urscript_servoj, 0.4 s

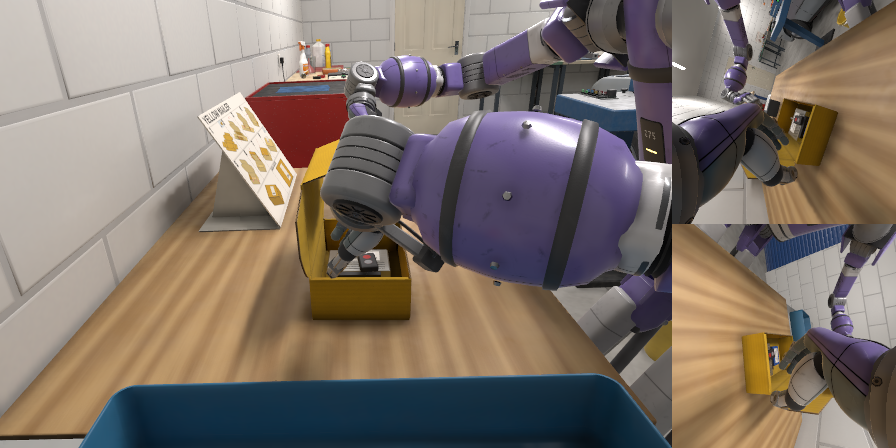R joints 65 58 -43 89 118 -75 -124, 493 -219 949, 47 40 -79, -59 80 5, 37, tips 15 21 124, 21 72 125, 4 73 125, -12 73 121. L joints 69 56 -49 92 115 -66 -108, 507 177 951, 44 -34 -83, 44 89 -13, 36, tips 15 -22 124, 21 -73 125, 4 -72 125, -13 -73 122. Torso joints 457. Base. Camera 490 672 1210, 5 -92 -39, -100 -3 -4
servoj([1.1372, 1.0189, -0.7525, 1.5546, 2.0536, -1.3054, -2.1678]) # right
rq_move(158) # right
set_thumb([0.015, 0.021, 0.124]) # right
set_index([0.021, 0.072, 0.125]) # right
set_middle([0.004, 0.073, 0.125]) # right
set_ring([-0.012, 0.073, 0.121]) # right
servoj([1.2021, 0.9730, -0.8466, 1.6121, 2.0013, -1.1460, -1.8818]) # left
rq_move(159) # left
set_thumb([0.015, -0.022, 0.124]) # left
set_index([0.021, -0.073, 0.125]) # left
set_middle([0.004, -0.072, 0.125]) # left
set_ring([-0.013, -0.073, 0.122]) # left
set_torso([0.457])
set_base([0.000, 0.000, 0.0000])

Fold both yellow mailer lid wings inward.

servoj([1.3898, 0.7316, -0.7972, 1.0019, 1.9993, -1.7171, -2.6249]) # right
servoj([1.3023, 0.8168, -0.8159, 1.2797, 2.0484, -1.5093, -2.4229]) # left
set_thumb([0.015, -0.022, 0.125]) # left
set_index([0.021, -0.072, 0.125]) # left
set_ring([-0.013, -0.072, 0.122]) # left
